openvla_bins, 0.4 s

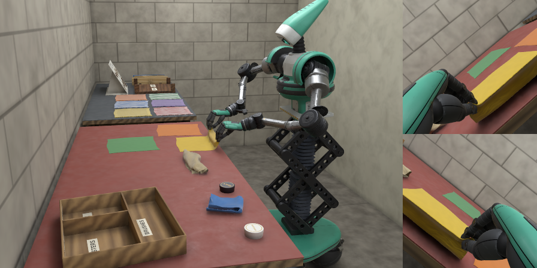R 53 -35 2223, -51 86 0, -76 -45 -47, 0, tips 15 42 125, 22 52 126, 3 49 126, -13 47 122, -28 48 109. L 91 24 2026, -56 78 28, 82 56 9, 0, tips 14 -45 125, 20 -56 127, 3 -49 126, -13 -47 122, -28 -49 109. Base. Camera 641, 0 -96 -28

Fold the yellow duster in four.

109 113 120 137 133 100 0 128 128 128 128 128 128 128 128 128 128 128 128 128 128 128 106 114 120 131 137 100 0 128 128 128 128 128 128 128 128 128 128 128 128 128 128 128 128 128 128
